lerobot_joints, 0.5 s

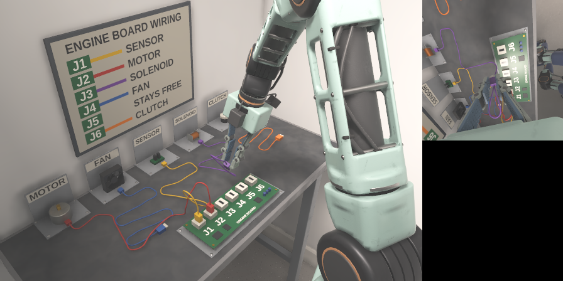R joints 36 24 -14 111 27 43 -147, 390 -314 120, 22 7 -97, -96 21 -20, 17. Torso joints 326. Camera 68 354 694, 41 -71 -57, -87 -49 -1
{"j1.pos": 36.4, "j2.pos": 24.4, "j3.pos": -14.3, "j4.pos": 111.3, "j5.pos": 27.2, "j6.pos": 42.9, "j7.pos": -147.1, "grip.pos": 12, "t1.pos": 326.2}

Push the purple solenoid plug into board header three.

{"j1.pos": 44.8, "j2.pos": 33.4, "j3.pos": -10.4, "j4.pos": 103.7, "j5.pos": 33.2, "j6.pos": 63.2, "j7.pos": -151.1, "grip.pos": 0, "t1.pos": 326.1}
